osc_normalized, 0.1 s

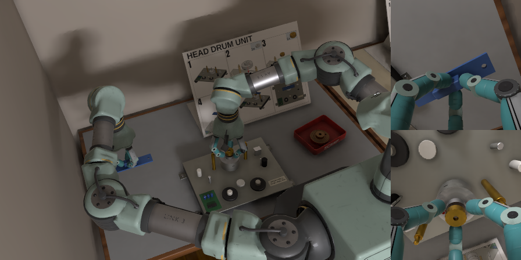R 485 127 93, 0 0 -100, 87 48 0, 31, tips 0 -24 146, 20 11 146, -20 12 146. L 540 433 148, 0 0 -100, 5 100 0, 12, tips 0 14 146, 12 -7 145, -12 -8 146. Base. Camera -285 462 1066, 66 -20 -72, -38 -92 -9

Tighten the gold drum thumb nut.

[0.000, 0.003, -0.001, 0.000, 0.001, -0.006, 0.68, 0.000, 0.000, 0.000, 0.000, 0.000, 0.000, 0.000, 0.000, 0.000, 0.000, 0.000, 0.000, 0.000, 0.000, 0.000, 1.00, 0.000, 0.000, 0.000, 0.000, 0.000, 0.000, 0.000, 0.000, 0.000, 0.000, 0.000, 0.000]
